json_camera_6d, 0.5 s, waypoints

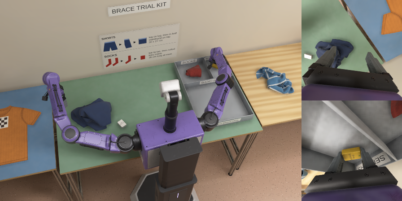R 492 -267 2384, 16 30 94, -89 -38 27, 53. L -557 6 1924, -1 60 80, -80 -49 36, 92. Base. Camera 1770, 1 -60 -80
{"right": {"position": [0.492, -0.267, 2.384], "rotation": [-0.436, 0.877, -0.201, -0.885, -0.377, 0.273], "gripper": 0.053}, "left": {"position": [-0.557, 0.006, 1.924], "rotation": [-0.605, 0.633, -0.484, -0.796, -0.488, 0.357], "gripper": 0.092}, "base": [0.000, 0.000, 0.000]}

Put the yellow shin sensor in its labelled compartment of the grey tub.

{"right": {"position": [0.491, -0.262, 2.390], "rotation": [-0.435, 0.878, -0.201, -0.885, -0.377, 0.273], "gripper": 0.048}, "left": {"position": [-0.557, 0.006, 1.924], "rotation": [-0.605, 0.633, -0.483, -0.796, -0.488, 0.357], "gripper": 0.092}, "base": [0.000, 0.000, 0.000]}
